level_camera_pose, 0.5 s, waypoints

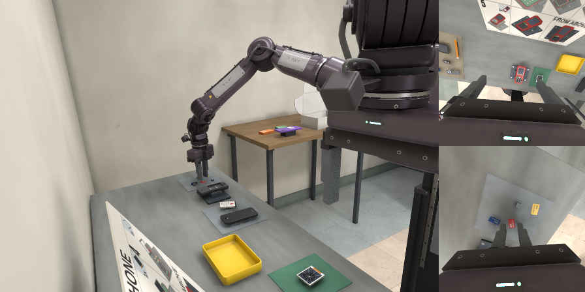R -98 434 1033, 0 100 0, 60 0 80, 24. L 164 172 272, 0 100 0, -52 0 85, 110. Base. Camera 466, -2 29 96, 100 7 0
R476608508500600500560500580024 L541543318500600500448500585110 B500500500

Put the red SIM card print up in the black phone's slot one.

R476613508
